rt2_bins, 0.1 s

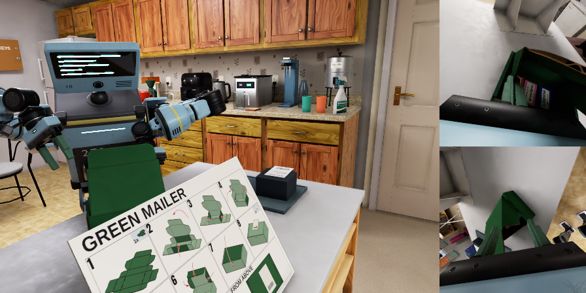R 539 -138 219, 34 40 -85, -53 -67 -52, 60. L 546 129 118, 81 1 -59, 12 -98 14, 2. Base. Camera 1512 -38 469, -89 37 -25, 39 92 -3

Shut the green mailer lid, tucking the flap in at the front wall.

0 132 129 132 139 146 115 117 128 128 128 128 128 128 255 128 128 128
